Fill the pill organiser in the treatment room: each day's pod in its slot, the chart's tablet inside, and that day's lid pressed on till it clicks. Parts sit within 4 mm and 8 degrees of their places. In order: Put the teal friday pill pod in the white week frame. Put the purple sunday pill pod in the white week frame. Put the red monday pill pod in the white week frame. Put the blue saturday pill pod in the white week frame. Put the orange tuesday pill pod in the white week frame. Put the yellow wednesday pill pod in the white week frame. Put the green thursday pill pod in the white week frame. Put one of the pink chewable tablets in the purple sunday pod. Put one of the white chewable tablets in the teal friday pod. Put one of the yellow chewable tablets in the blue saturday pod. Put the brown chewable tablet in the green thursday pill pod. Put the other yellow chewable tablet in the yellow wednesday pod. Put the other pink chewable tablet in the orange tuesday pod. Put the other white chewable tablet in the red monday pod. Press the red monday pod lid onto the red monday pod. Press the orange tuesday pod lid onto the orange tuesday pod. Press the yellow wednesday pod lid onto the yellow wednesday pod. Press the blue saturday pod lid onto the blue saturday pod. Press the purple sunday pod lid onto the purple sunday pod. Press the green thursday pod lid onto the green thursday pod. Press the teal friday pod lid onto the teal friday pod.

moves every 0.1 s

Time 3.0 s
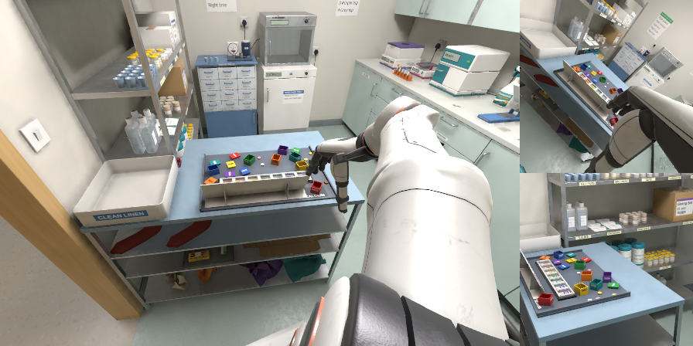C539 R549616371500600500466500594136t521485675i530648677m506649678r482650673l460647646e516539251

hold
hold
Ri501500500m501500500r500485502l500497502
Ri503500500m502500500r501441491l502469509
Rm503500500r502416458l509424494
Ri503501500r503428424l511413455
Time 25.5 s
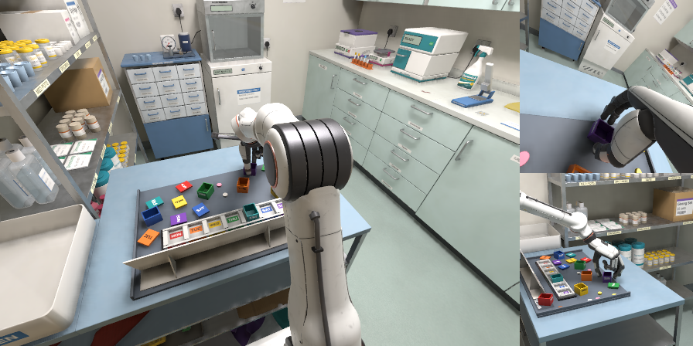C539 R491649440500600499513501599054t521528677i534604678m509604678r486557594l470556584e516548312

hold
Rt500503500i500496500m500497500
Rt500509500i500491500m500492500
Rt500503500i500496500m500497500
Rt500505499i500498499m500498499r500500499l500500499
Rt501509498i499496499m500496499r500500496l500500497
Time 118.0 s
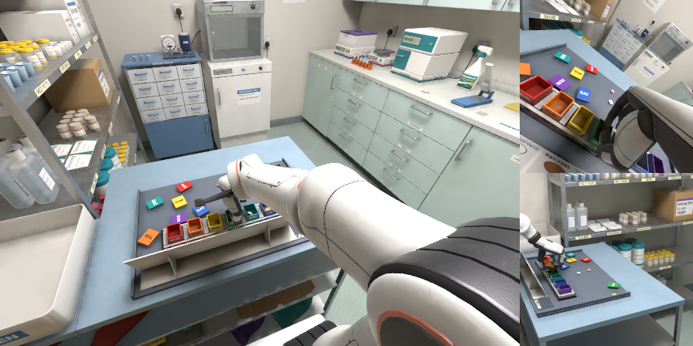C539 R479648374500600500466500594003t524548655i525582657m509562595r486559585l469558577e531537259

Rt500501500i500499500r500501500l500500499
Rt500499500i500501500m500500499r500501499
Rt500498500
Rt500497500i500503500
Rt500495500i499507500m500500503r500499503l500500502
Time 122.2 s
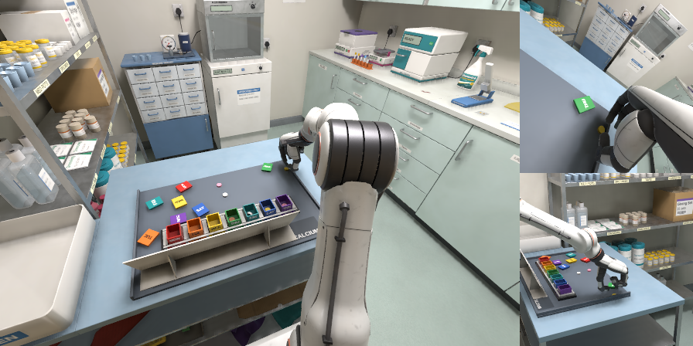C539 R531651441500600500466500594011t524543654i525590657m509561605r486557594l470556585e533550316

hold
R498507504
R496514509
R497517506
R499513502
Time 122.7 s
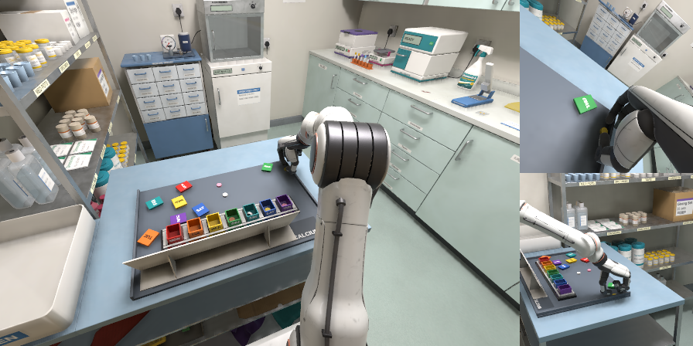C540 R530657444500600499466501594011t524543654i525590657m509561605r486557594l470556585e533553320

R500508499
hold
hold
Rt500503500i500497500
Rt500505500i500495500
hold
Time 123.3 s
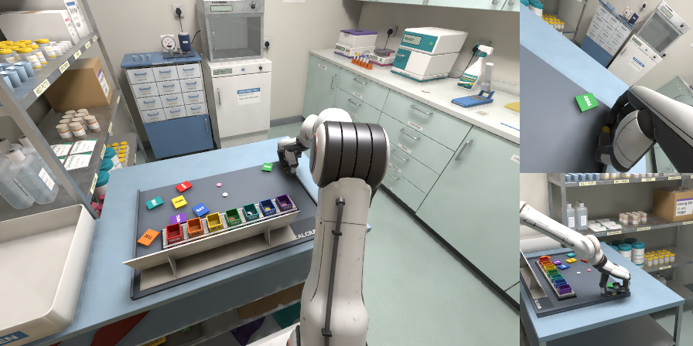C539 R530659444500600499466501594009t524545654i525589657m509561605r486557594l470556585e533553321

Ri500495500
Rt500502500i500495500
Ri501495500
Rt500503500i501494499
Rt501500499i501498498m500501500l500500499
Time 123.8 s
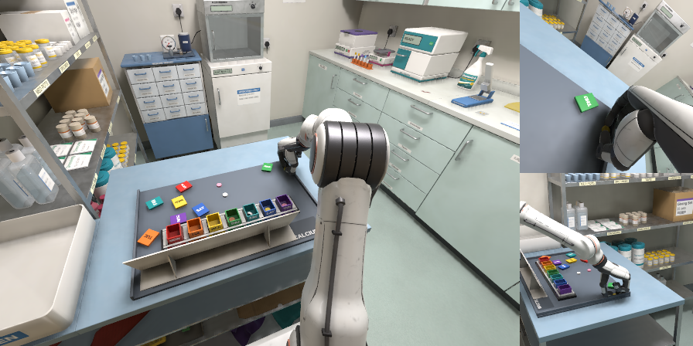C539 R530659444500600500466500594002t524548655i525583657m509561605r486557594l470556585e533553321

Rt501502498i500497498m500500496r500500496l500500496
Ri500498498
Rt500504499i500497499m500500495r500500496l501501496
Rm500500495r500500496l501501496
hold
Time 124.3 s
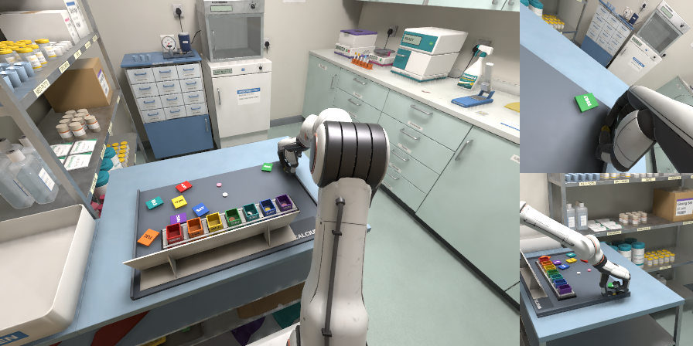C539 R530659444500600499466500594003t524548655i526582657m509562600r486557589l470556580e533553321

R499498498m500500496r500501496l500501497
R496494494
R491489488m500501497r499501498
R481488478r499502498l500500499
R472490468
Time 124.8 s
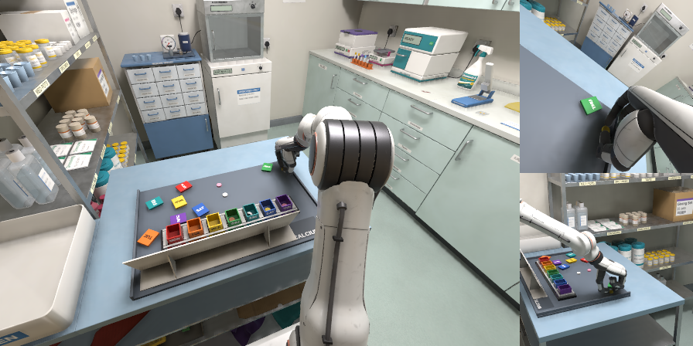C540 R526655439500600500466500594003t524548655i525583657m509562594r486558585l469558576e531549315

R467491461
R465492459
R464493458
R464493457
R465492458
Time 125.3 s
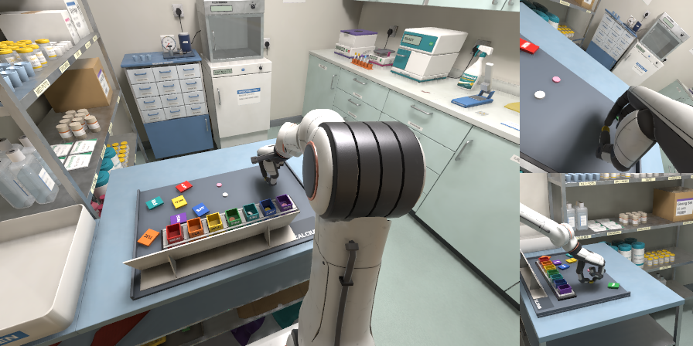C539 R507651417500600501467500594003t524548655i525583657m509563594r486560584l469558576e526540295

R465492458
R464493458
R465493459
R464493458
R464492458
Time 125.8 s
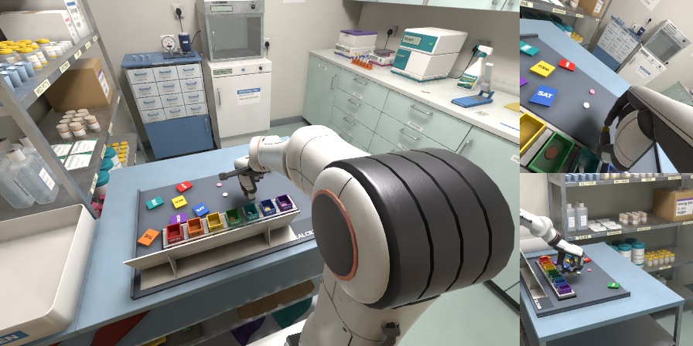C539 R489648397501600501467499594003t524548655i525583657m509563594r486560584l469558576e525537275

R464492458
R465493459
R466495461
R468498463
R476505472
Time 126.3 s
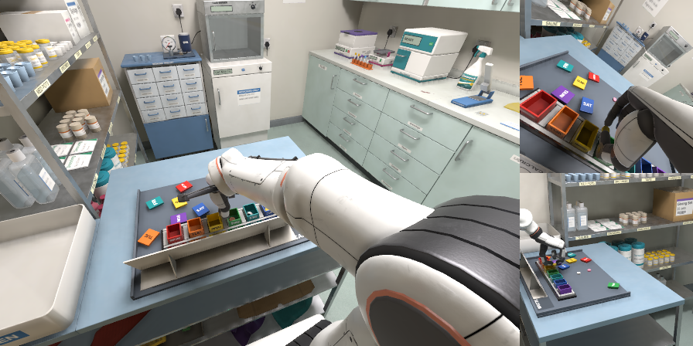C539 R468645374501600501466499594003t524548655i525583657m509563594r486560584l469558576e531537262

R484510481
R492507491
R497503497
hold
hold
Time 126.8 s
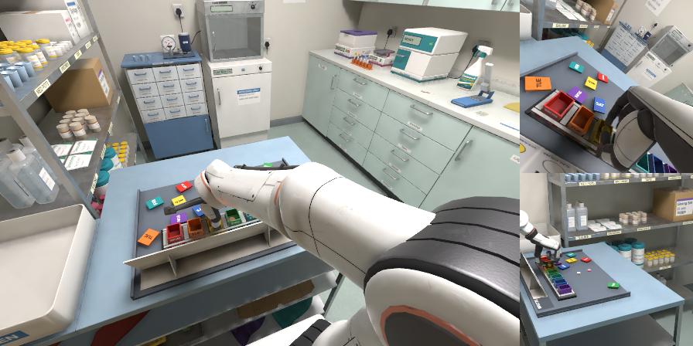C539 R464648368501600500466500594003t524548655i525583657m509563594r486560584l469558576e532537263

Rt501504498
hold
R501500501
R502500501
hold
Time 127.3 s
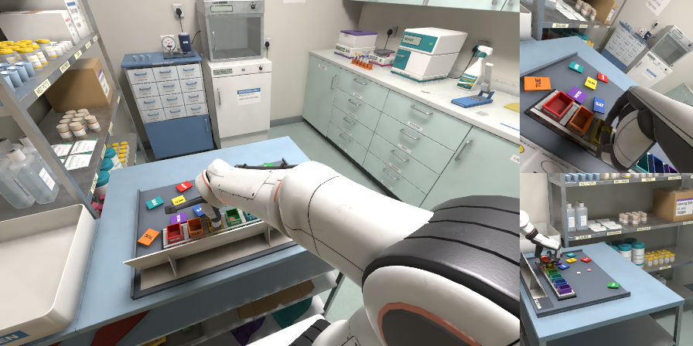C539 R464648369500600500466500594003t524548655i525583657m509563594r486560584l469558576e532537263

hold
hold
R500501500
R501503500t500503498i500498499
Rt500501500i500499500
Rt500499500i500501500
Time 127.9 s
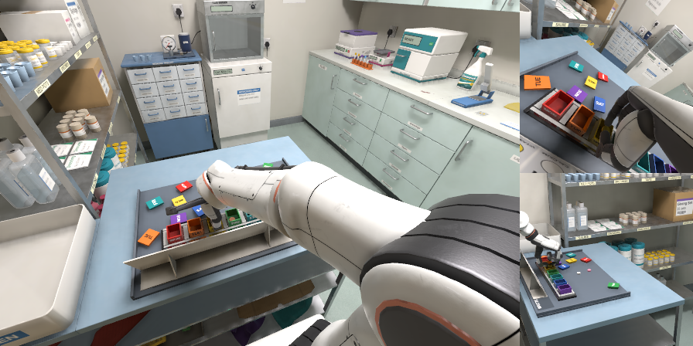C539 R464649369500600500466500594003t524548654i525583657m509563594r486560584l469558576e531537263

Rt500498500
Rt500497500i500503500
Rt500495500i499507500m500500503r500499503l500499502
Rt500497500m500499508r500501505
Ri499504499m500500508r500501505l500499502
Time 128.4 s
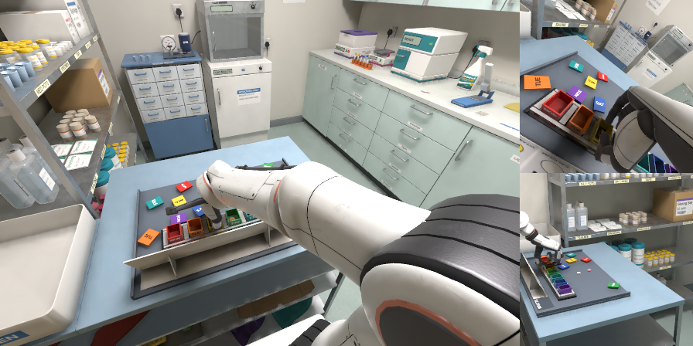C539 R464649369500600500466500594011t524544655i525589657m509562597r486559586l469557578e531537263

Rm500500507r500501504l501500502
Rr500500503l501500502
Ri500499500m499500503r500499502l501500502
Rr500499502l500500502
Rl500500502
Rm500500501r500499501l500500502
Rr500499501l501500502
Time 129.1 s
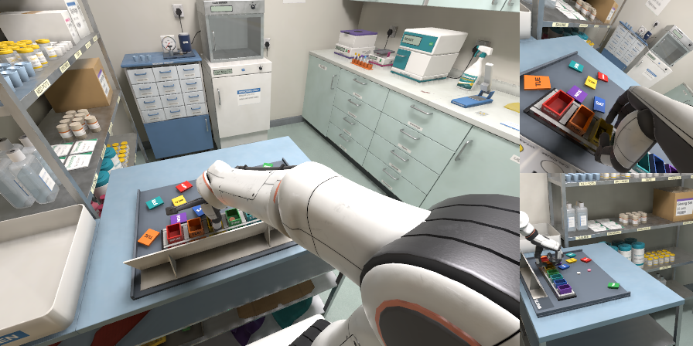C539 R464649369500600500466500594011t524543655i525590657m509562605r486559592l469556582e531537263

R500499501r500499501l501500502
R500494507r500499501
R500490514500501500500r500499501l500499502
R499493527500503500500
R498498538500504500500
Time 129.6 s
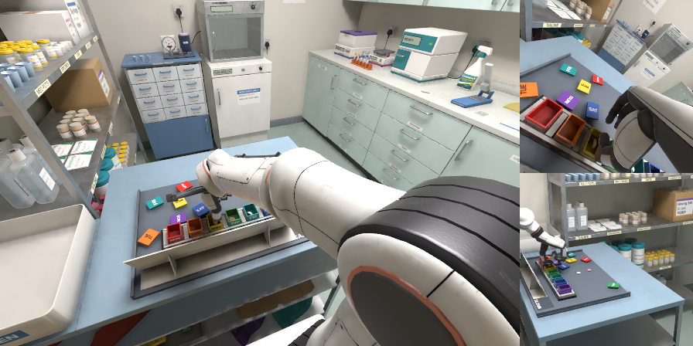C539 R464646378500600499469501595011t524543655i525590657m509561605r486557594l469555585e529537267

R497503545500505500500l501500500
R497505548501505500500
R498506548501505500500
R498506547502505501500
R498506545502505501500
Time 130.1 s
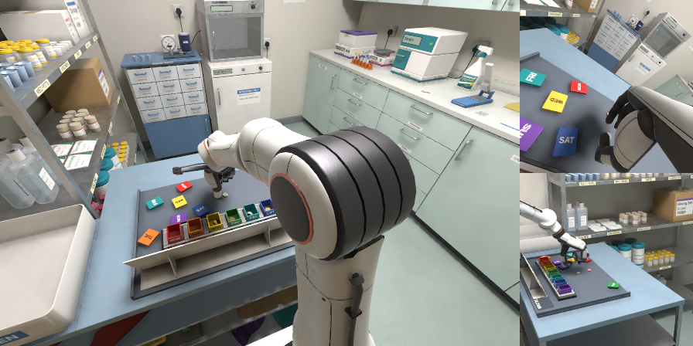C539 R462649403500600498478501597011t524543655i525590657m509561605r486557594l470555585e518539288

R499505542502505500500
R499503533502504500500
R499502525502503500500
R500500513
R501499504
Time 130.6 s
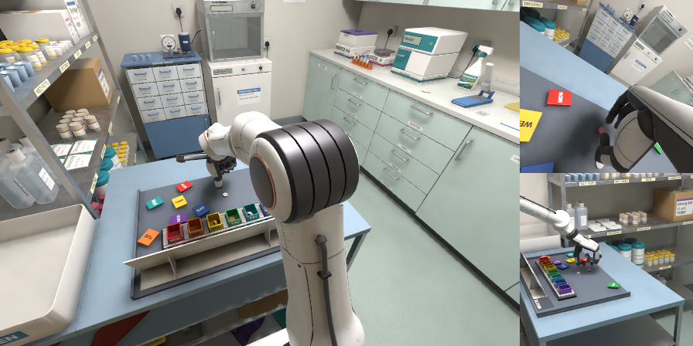C539 R461651417500600499483501599011t524543655i525590657m509561605r486557594l470555585e512543301

hold
hold
hold
hold
hold
R501498498
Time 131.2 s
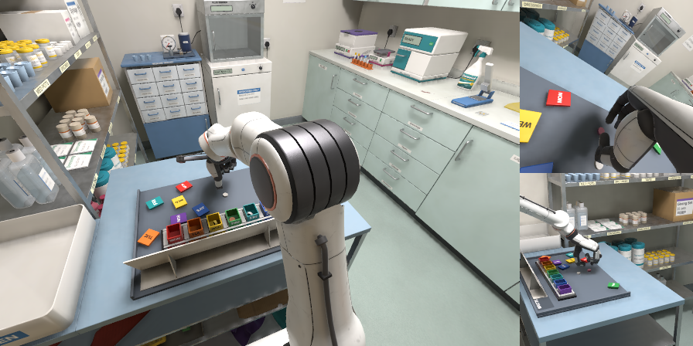C539 R461651417500600500483500599011t524543655i525590657m509561605r486557594l470555585e512543300

hold
hold
hold
R500508503
R499516506
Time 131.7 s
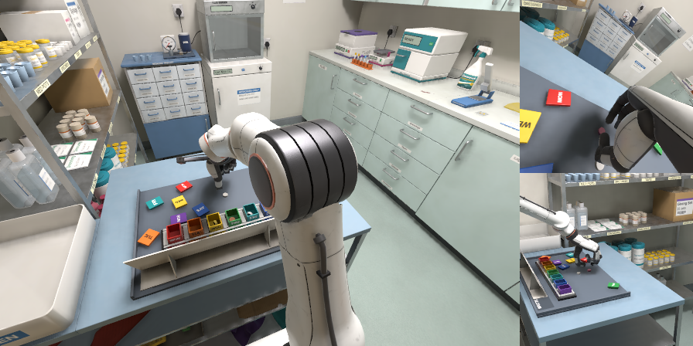C539 R461654418500600500483500599011t524543655i525590657m509561605r486557594l470555585e512544301

R499518505
R500513502
R501506499
hold
hold
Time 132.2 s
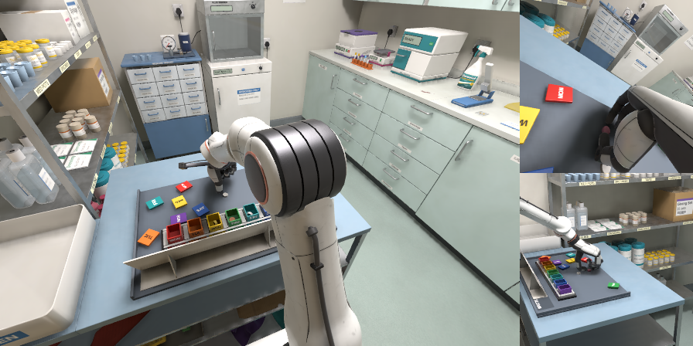C539 R461659419500600500483500599011t524543655i525590657m509561605r486557594l470555585e511545304

Rt500503500i500497500
Rt500505500i500495500
hold
Rt500503500i500495500
Rt500502500i501495500
Rt500502500i501495500
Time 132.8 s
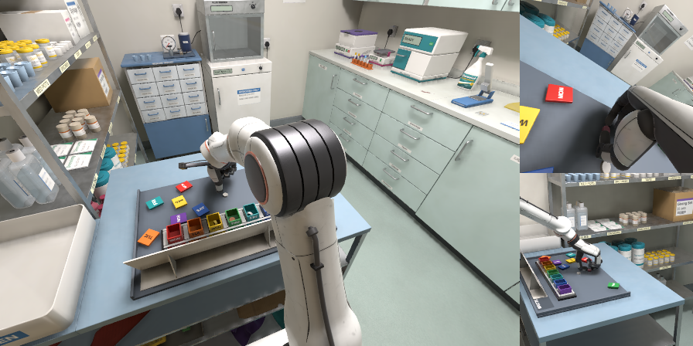C539 R461659419500600500483500599003t524549655i525584657m509561605r486557594l470555585e511545304

Rt500503500i501494500
Rt500500499i500498498
Rt501502498i500497497m500500496r500500496l500500497
Rl501500496
Rt501505498i501496499m500500495r500500496
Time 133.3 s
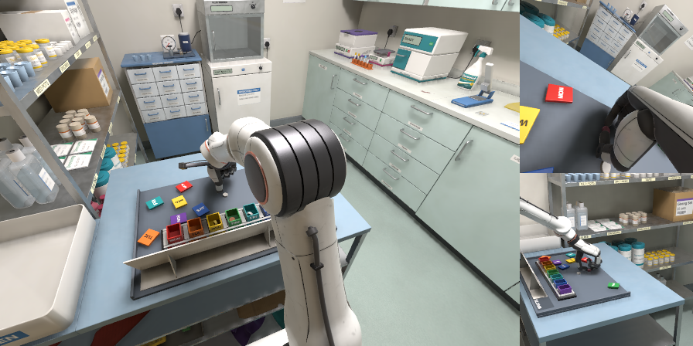C539 R461659419500600500483500599003t524547655i526582656m509562602r486557591l470556582e511545304

Rm500500495r500500496l501501496
hold
R501498499m500500496r500501496l500501497
R500494495i500496498m500501496l500501498
R499489488
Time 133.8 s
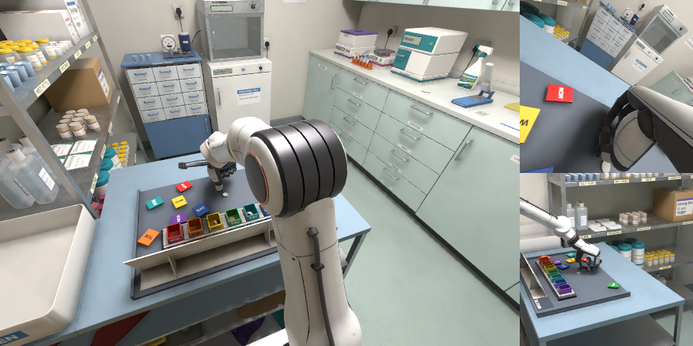C539 R461658418500600500483500599003t525548655i526583657m509562596r486558586l470557577e511545303

R496486476r499502498l500501499
R494486465
R492488457
R491489454
R491489451
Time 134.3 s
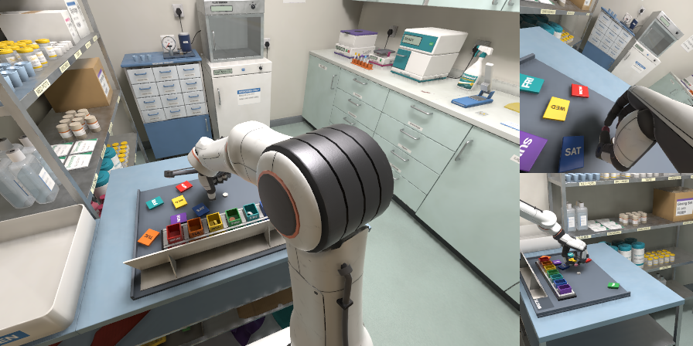C539 R457651400500600501483499599003t525548655i525583657m509563594r486559584l469558576e515539289

R491489450
R491489451
R491490452
R492492454
R493495458
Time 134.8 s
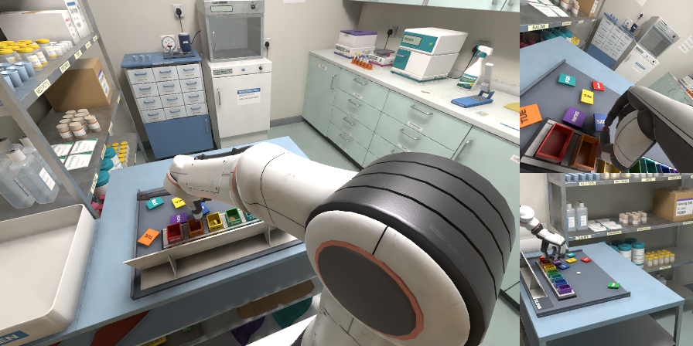C539 R452646373500600502483498599003t525548655i525583657m509563594r486559584l469558576e525537272

R494502469
R496508480
R498507490
hold
hold
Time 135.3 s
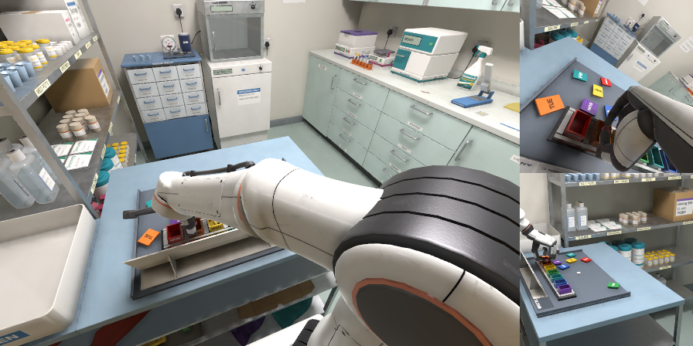C539 R449647364500600501483499599003t525548655i525583657m509563594r486559584l469558576e528537269

R501500500
hold
R502502500
R502504500t500503499i501497499
Rt500501500i500499500
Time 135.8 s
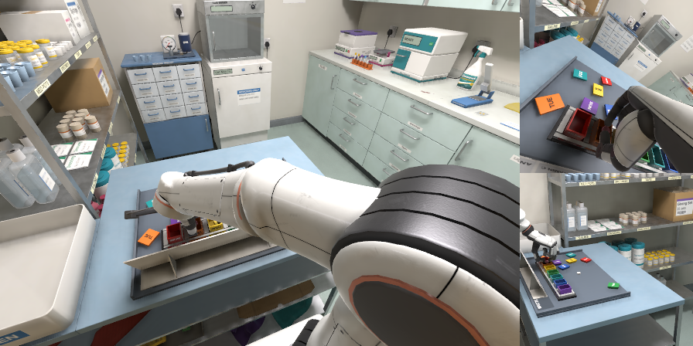C539 R450649364500600500483500599003t525548655i525583657m509563594r486559584l469558576e528537269

Rt500499500i500501500
Rt500498500
Rt500497500i500503500
Rt500495500i499507500m500500503r500500503l500499502
Rt500497500i499506499m500498505r500498506l501497504
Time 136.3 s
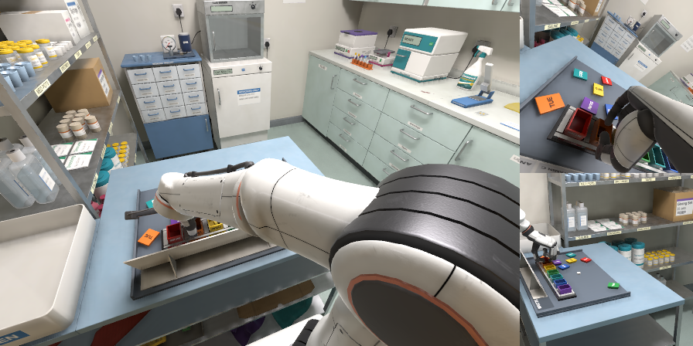C539 R450649364500600500483500599008t524545655i525586658m509563595r486559585l469558577e528537269

Rm500500508r500498507l501498504
Rm500500508r500498505l501498504
Rr500500503
Rr500500503l501500503
Rt500501500
